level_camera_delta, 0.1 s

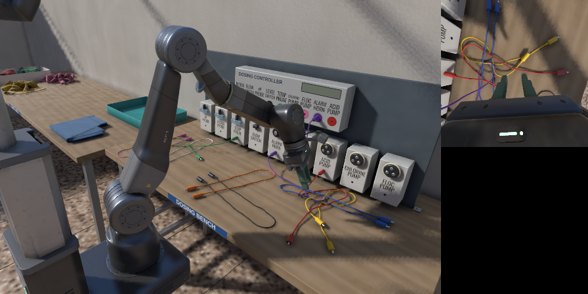R 278 497 797, 34 93 -12, -44 5 -90, 30. Base. Camera 615, 1 43 90, 100 -1 0

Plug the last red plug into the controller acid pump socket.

R492506479497539502500 B500500500
